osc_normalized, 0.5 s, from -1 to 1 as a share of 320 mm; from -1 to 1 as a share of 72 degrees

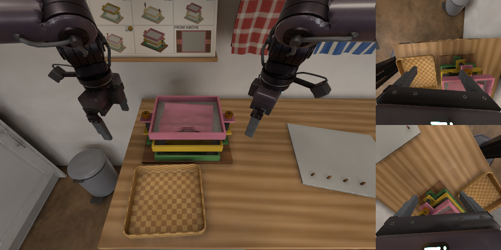R 464 -197 260, 1 0 -100, -81 58 0, 103. L 463 202 259, 1 0 -100, 99 -15 1, 104. Base. Head 0 47. Camera 135 0 594, 68 0 -73, 0 -100 0

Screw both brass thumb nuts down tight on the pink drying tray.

[-0.098, -0.045, 0.005, 0.001, -0.004, 0.000, -0.99, -0.098, 0.045, 0.005, 0.000, 0.004, 0.000, -1.00, 0.000, 0.000, 0.000, 0.000, 0.000]
